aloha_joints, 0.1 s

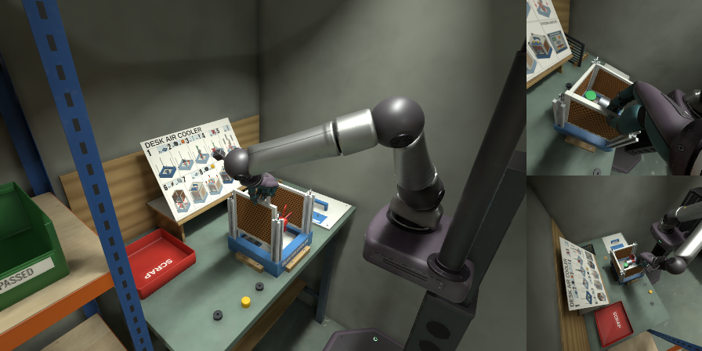R joints -79 46 -49 82 -8 82 130, 462 250 265, 20 -11 -97, 0 -99 11, 5, tips 15 36 124, 24 56 126, 6 56 126, -11 43 56, -22 42 51. Torso joints 772. Base. Camera -23 831 735, 56 -70 -46, -78 -63 1
[-1.374, 0.800, -0.862, 1.435, -0.141, 1.438, 2.270, 0.05, 0.015, 0.036, 0.124, 0.024, 0.056, 0.126, 0.006, 0.056, 0.126, -0.011, 0.043, 0.056, -0.022, 0.042, 0.051, 0.772, 0.000, 0.000, 0.000]

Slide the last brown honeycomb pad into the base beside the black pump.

[-1.362, 0.853, -0.835, 1.468, -0.109, 1.367, 2.302, 0.00, 0.015, 0.050, 0.119, 0.022, 0.048, 0.123, 0.006, 0.049, 0.122, -0.011, 0.043, 0.056, -0.022, 0.042, 0.050, 0.772, 0.000, 0.000, 0.000]
